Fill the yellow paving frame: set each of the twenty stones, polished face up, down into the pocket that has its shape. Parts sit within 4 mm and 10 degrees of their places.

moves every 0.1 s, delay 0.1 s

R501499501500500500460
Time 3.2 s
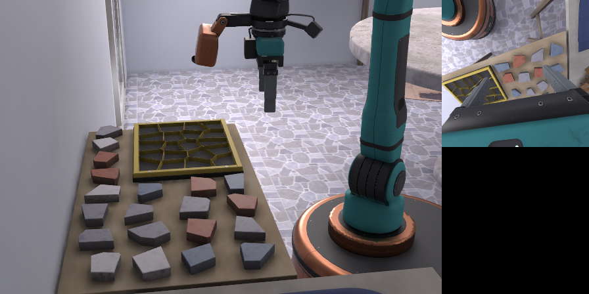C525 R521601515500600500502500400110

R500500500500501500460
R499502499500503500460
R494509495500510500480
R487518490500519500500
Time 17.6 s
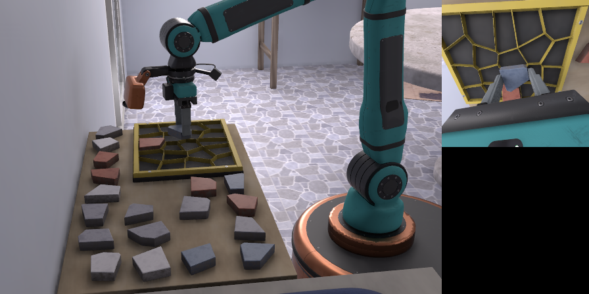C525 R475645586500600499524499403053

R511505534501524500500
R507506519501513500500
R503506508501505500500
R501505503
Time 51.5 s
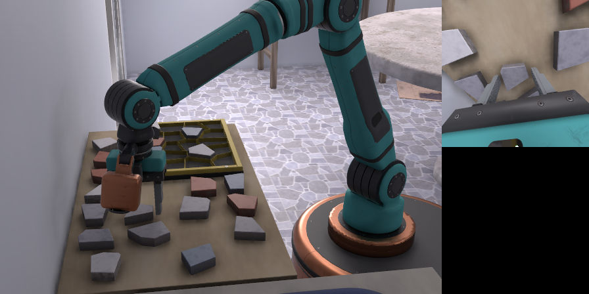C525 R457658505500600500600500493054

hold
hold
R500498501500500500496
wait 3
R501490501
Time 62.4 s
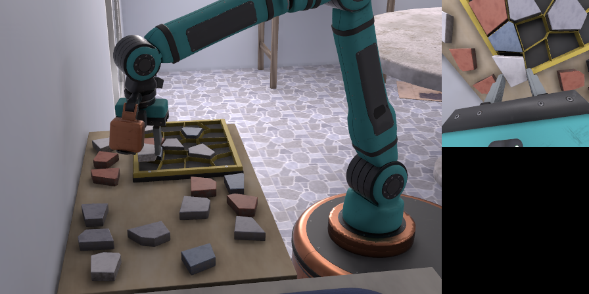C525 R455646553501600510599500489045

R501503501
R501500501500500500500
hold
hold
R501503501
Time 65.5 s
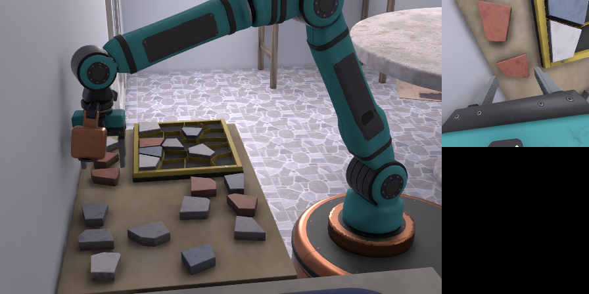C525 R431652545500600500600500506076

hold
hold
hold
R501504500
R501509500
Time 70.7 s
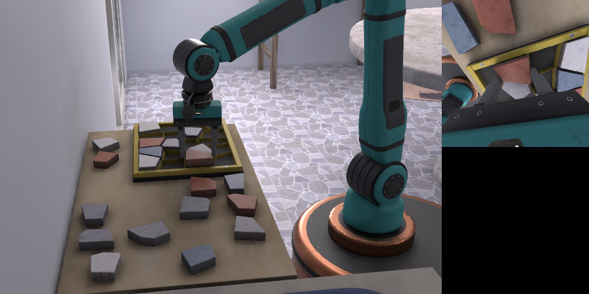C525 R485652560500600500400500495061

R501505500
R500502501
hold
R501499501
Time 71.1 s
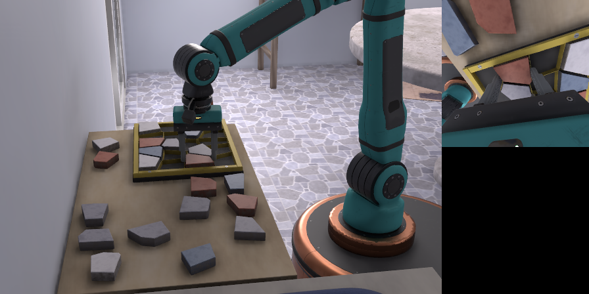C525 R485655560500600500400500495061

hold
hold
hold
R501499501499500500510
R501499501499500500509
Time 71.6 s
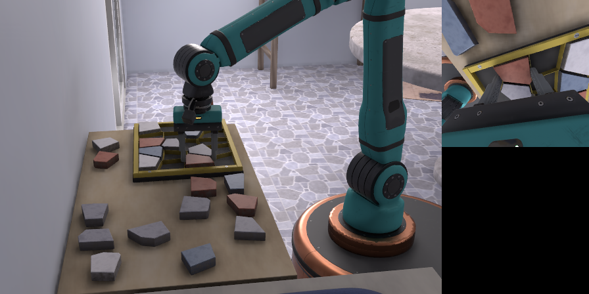C525 R485655560500600500400500495061

hold
hold
R500498500
R500494500
R501490500
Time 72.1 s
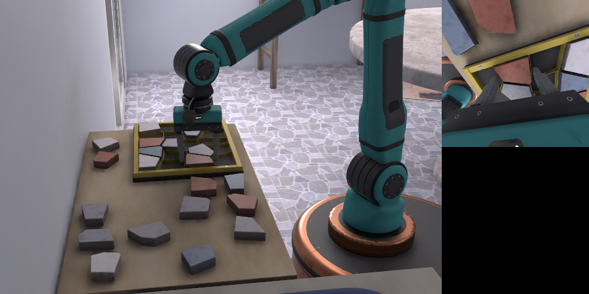C525 R485655560500600500400500495070

R502485498
R502484494
R503486482
R504490468
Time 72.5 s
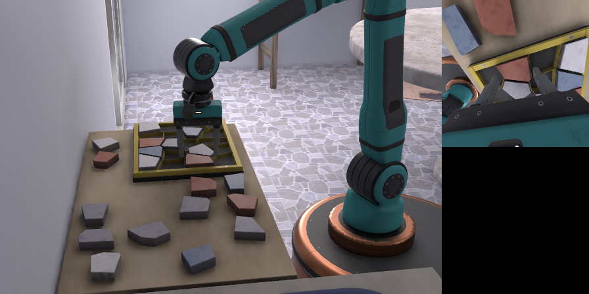C525 R485651560500600500400500495070

R506494454500499500500
R506497446
R507500448
R506503456
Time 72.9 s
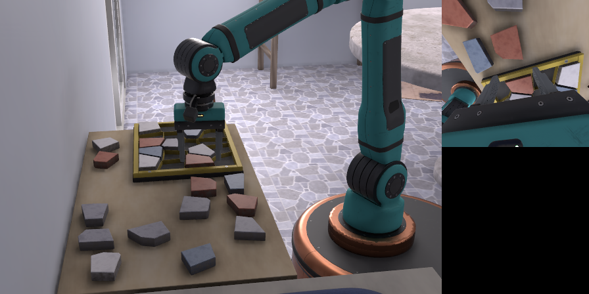C525 R487648544500600500400500495070

R505506471
R503507484
R501508494
R501507499
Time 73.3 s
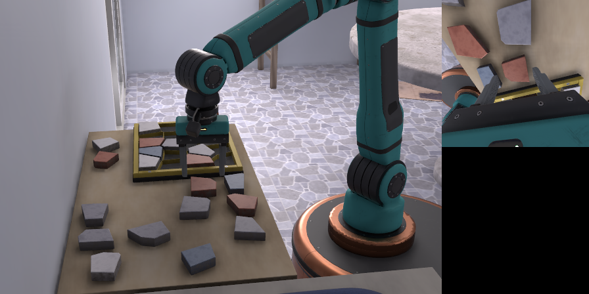C525 R489650531500600500400500495070

R500504501
R501501501
hold
hold
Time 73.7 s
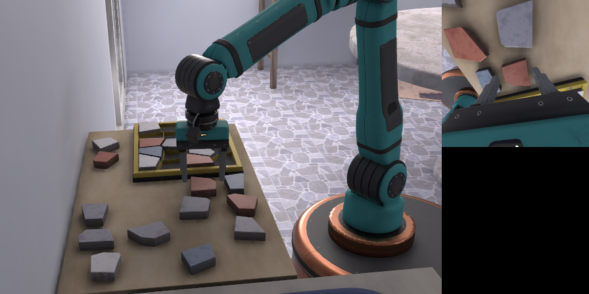C525 R489653531500600500400500495070

hold
R501503501
R501508501
R501511501
R501510501
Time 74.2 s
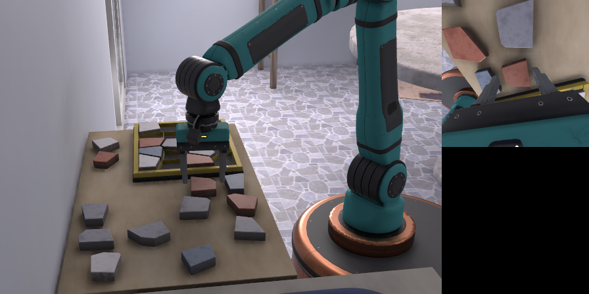C525 R489654531500600500400500495070

R500506501
R500503501
hold
hold
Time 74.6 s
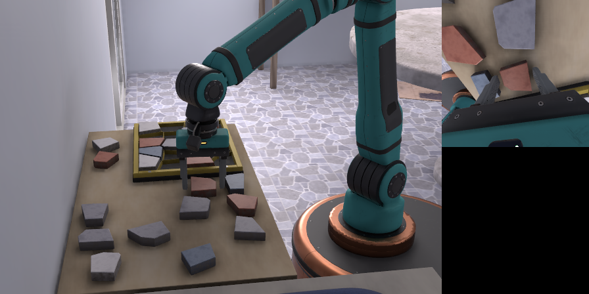C525 R488658531500600500400500495070

R501498501500500500482
hold
hold
hold
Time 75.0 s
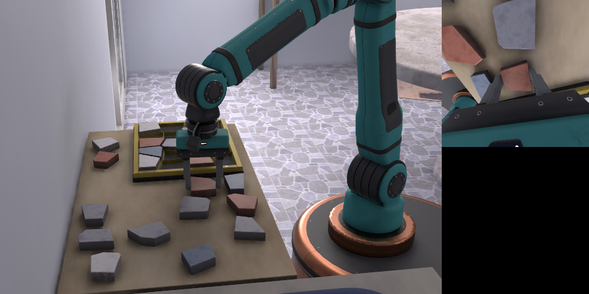C525 R489658531500600500400500495056

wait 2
R501490501
R501481501
R501472504500498500500
R502469509500495500500
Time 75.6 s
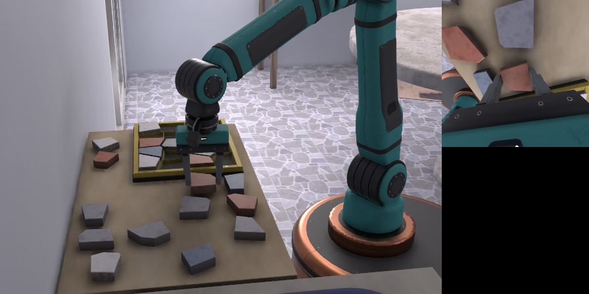C525 R488655531500600500400500495057

R503473522500487500500
R505480536500478500500
R507489552500468501500
R508493564500462501500
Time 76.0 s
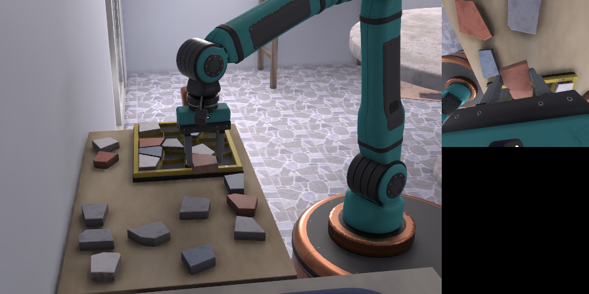C525 R489645540501600500403500474057

R509496570500459501500
R509498571501458500500
R508499571501457500500
R508499571501457501500
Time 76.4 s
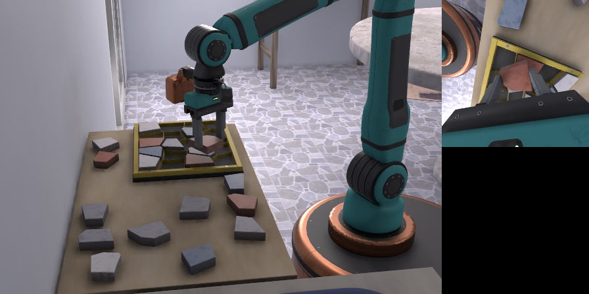C525 R492644565500600499430500429057

R509499571500457501500
R509499570500458501500
R508500562501462500500
R506502551501469500500
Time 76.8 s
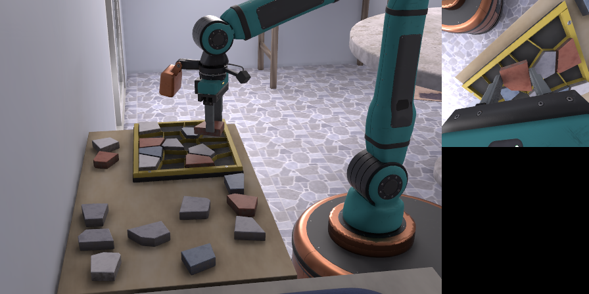C525 R494645591500600499477499403057

R504505534501479500500
R503506520501488501500
R501506508
R501505503
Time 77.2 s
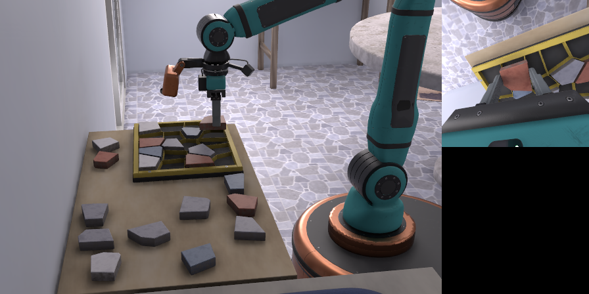C525 R495647603500600500503500400057

hold
hold
R501499500
hold
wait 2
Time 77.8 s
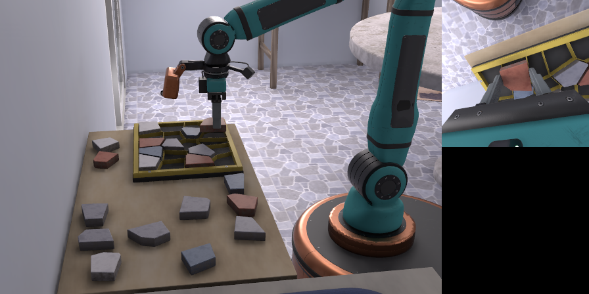C525 R495648603500600500503500400057

hold
R501499499
hold
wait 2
R501503500
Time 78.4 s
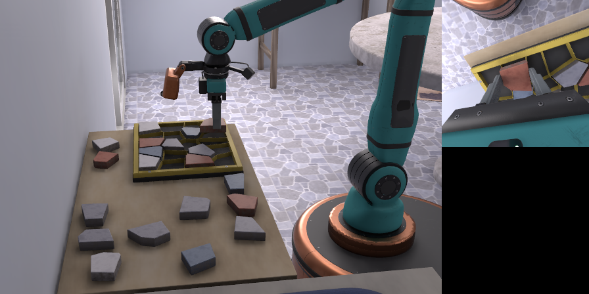C525 R495649603500600500503500400057

R501509500
R501512500
R500512500
R501509500
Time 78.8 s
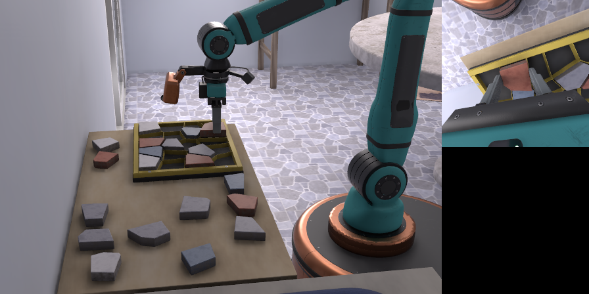C525 R495652603500600500503500400057

R501506500
hold
hold
hold
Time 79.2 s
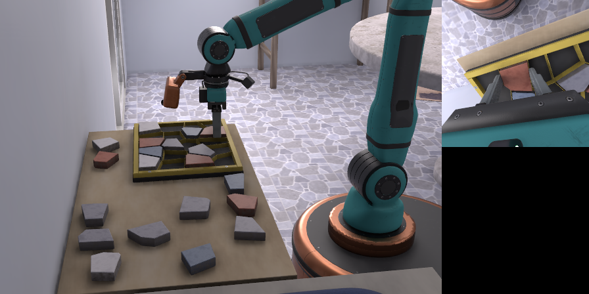C525 R495655603500600500503500400057

R501499500499500500510
R501499500499500500509
R501498501
R500495501
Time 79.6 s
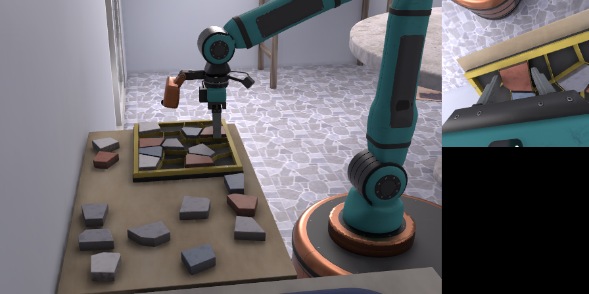C525 R495655603500600500503500400065

R500490500
R500486497
R501484492500499500500
R500487479500498500500
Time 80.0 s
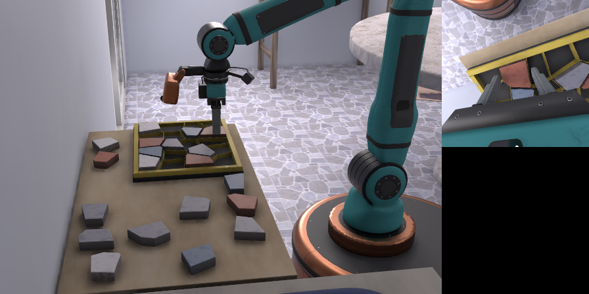C525 R495651603500600499503500400066

R499490464500496500496
R498494448500495500500
R497497438500494500500
R497499432500494500500
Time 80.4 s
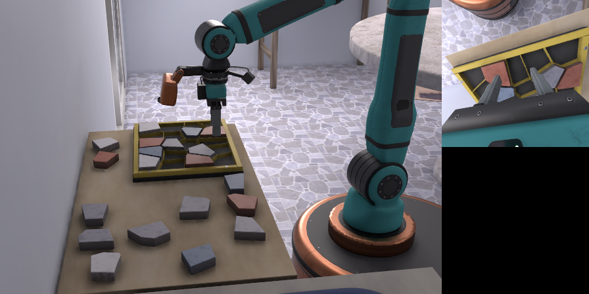C525 R495648588500600500508500400062

R497499430500494500500
R497499430499494500500
R497499430499493500500
R497499430499493500500
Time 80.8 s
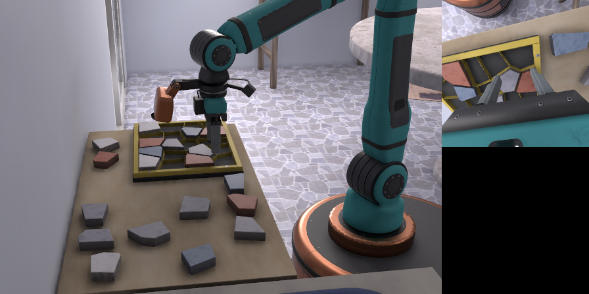C525 R494648562500600501516501401062

R497499430499494500500
R497499430499494499500
R497499430499494499500
R496499430499493500500
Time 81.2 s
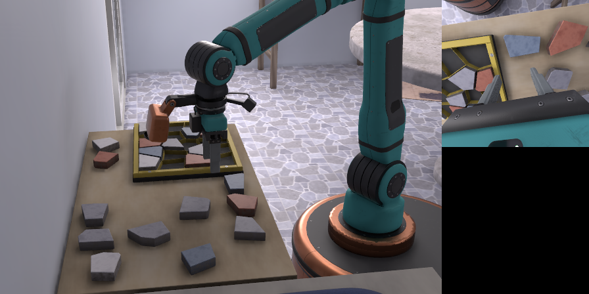C525 R493648536500600501525501403062

R497499430499493500500
R497499430499493500500
R497499430499494500500
R496499431499494500500
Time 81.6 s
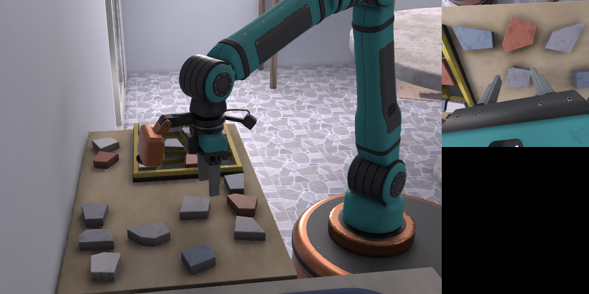C525 R492648510500600501533501406062

R496499431499494500500
R496500431499493500500
R497500433499494500500
R497501440499494500500
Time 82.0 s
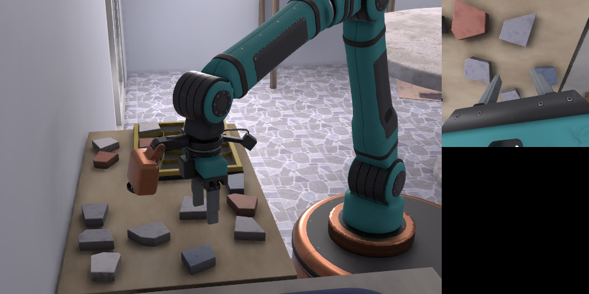C525 R491648487500600500540500408062

R498503451499495500500
R499505468
R500507482
R500507494
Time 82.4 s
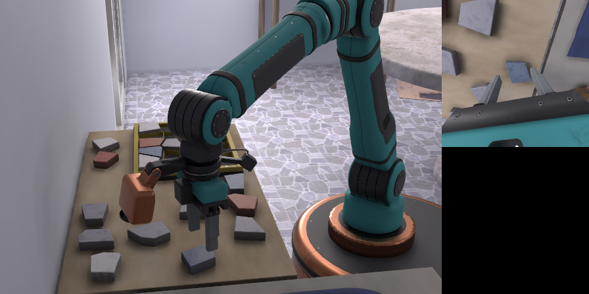C525 R490650467500600500546500411062

R501507499
R501504501500500500500
hold
hold
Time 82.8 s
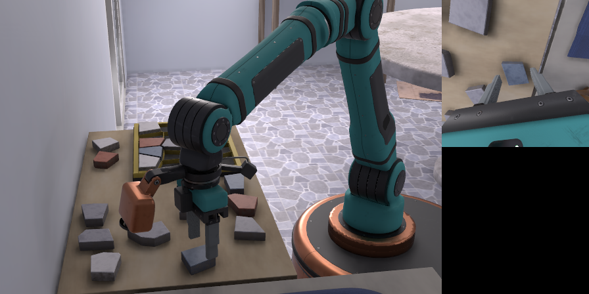C525 R490653466500600500546500411062

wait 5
R501504501
R501509502
R501512501
R501510501
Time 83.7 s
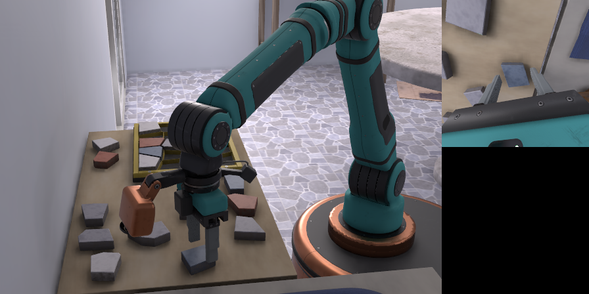C525 R490654466500600500546500411062

R501506501
hold
hold
R501498501500500500482
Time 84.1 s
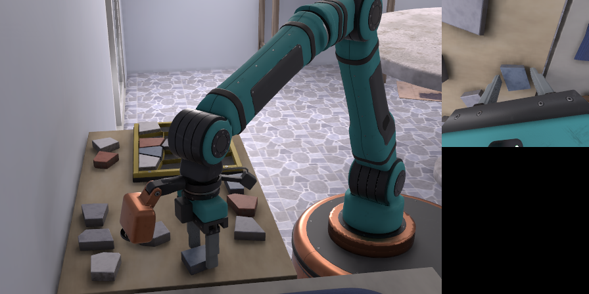C525 R490658466500600500546500411062

hold
hold
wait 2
R500498500500500500496
hold
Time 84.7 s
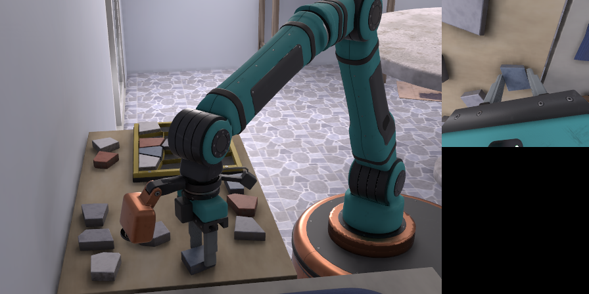C525 R490658466500600500546500411047

hold
R501498501
hold
R501497501
R501490501
R501481502500499500500
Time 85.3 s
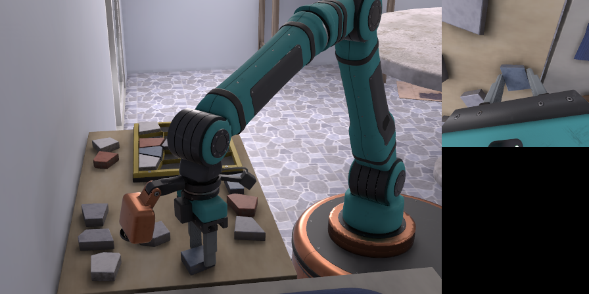C525 R490657466500600500546500411047

R501472504500497501500
R499468509500493501500
R496473520500483500500
R493480534499471500500
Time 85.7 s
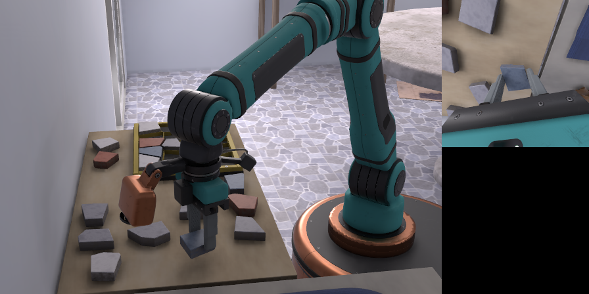C525 R490648467500600500551501414047

R490488549499459500500
R488493558500450500500
R486496563500446500500
R486498563500446500500
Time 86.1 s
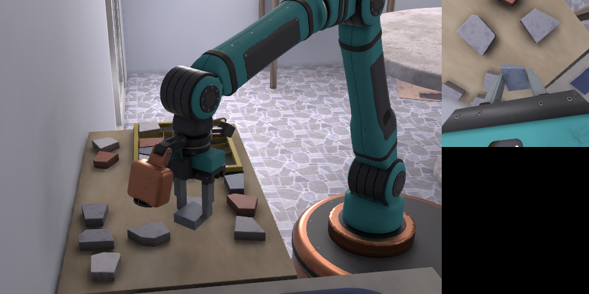C525 R485644485500600500588500453047

R487498563500446500500
R487498562501446500500
R487498562501445500500
R486498562500445500500
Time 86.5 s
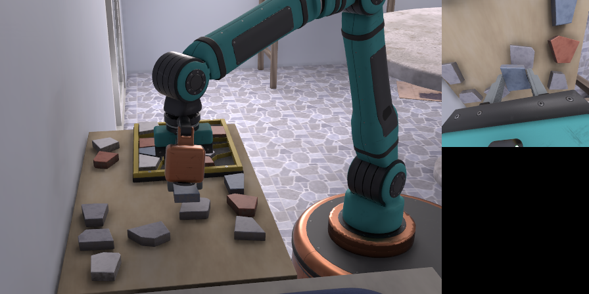C525 R480644506500600499599500513047

R487497562500446500500
R487498561500447500500
R487498561501448501500
R486499561501447501500
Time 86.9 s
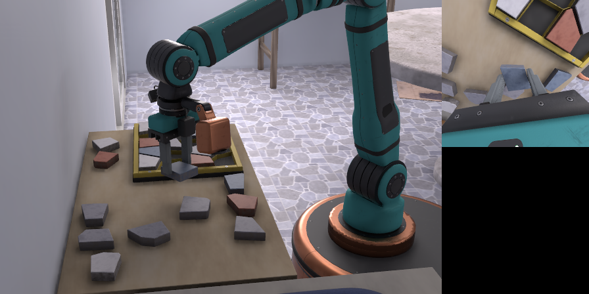C525 R474644531500600499561501580047

R487499558501449501500
R489501552501455500500
R491502540501465500500
R495504526501478500500
